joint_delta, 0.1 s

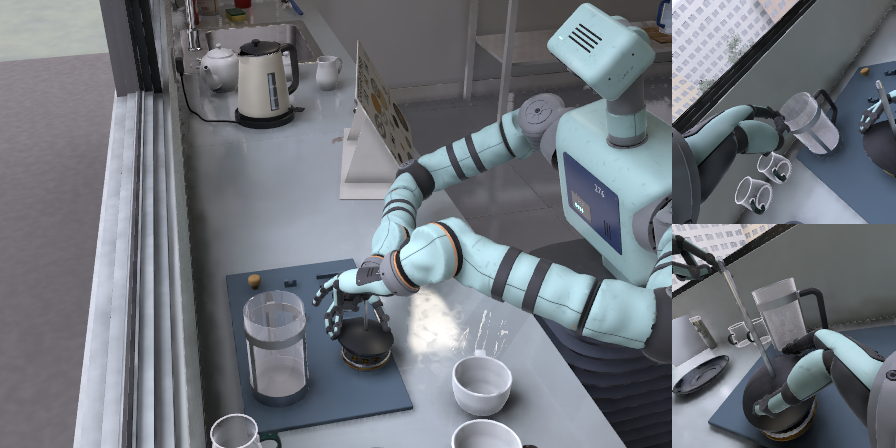R joints 66 35 -56 98 27 -37 128, 598 76 70, 9 90 -42, 100 -7 6, 77, tips 13 -6 104, 17 82 106, 4 86 106. L joints 95 74 -65 95 100 -57 42, 648 195 200, 15 -19 -97, -90 39 -21, 0, tips 28 -66 79, 24 -92 102, 5 -34 54. Torso joints 150. Base. Camera 866 1032 889, -20 -83 -52, -97 25 -2

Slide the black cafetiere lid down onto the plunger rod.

R481487504489477506496486t500508502i500491501m499491499 L585455451467491363672500t500499499i500500500m500500500 B500500500
